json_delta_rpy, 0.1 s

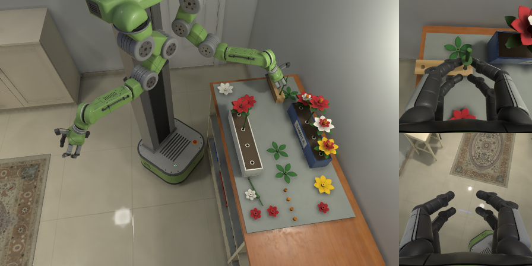R -27 -632 215, -31 -54 -78, -87 50 0, 40, tips 18 -28 146, 18 28 147, -18 28 147, -18 -28 147. L 569 384 156, 41 40 -82, 70 -71 0, 9, tips 19 14 147, 18 -11 147, -18 -12 146, -18 12 147. Base. Camera 791 -777 1314, -30 44 -85, 81 58 2

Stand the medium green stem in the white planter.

{"left": {"thumb": {"thumb_x": 0.0, "thumb_y": 1.9, "thumb_z": 0.2}, "index": {"index_x": 0.0, "index_y": -1.9, "index_z": 0.5}, "middle": {"middle_x": 0.0, "middle_y": 1.4, "middle_z": 0.0}, "ring": {"ring_x": 0.0, "ring_y": -1.4, "ring_z": 0.0}}}
